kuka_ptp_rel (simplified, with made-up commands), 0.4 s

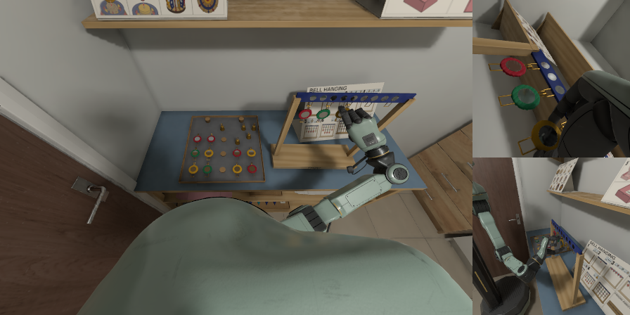R joints 83 36 72 112 -86 -117, 408 -573 1125, 96 -26 -8, 23 61 75, 28, tips 19 23 148, 19 86 150, 8 54 76, -14 51 68. Torso joints 583. Base. Camera 96 -23 1550, 51 -18 -84, -33 -94 0

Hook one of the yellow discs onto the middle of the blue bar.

PTP_REL {A1 -0.01, A2 -0.29, A3 -0.50, A4 0.05, A5 -0.30, A6 -0.74}
GRIP(12.4)
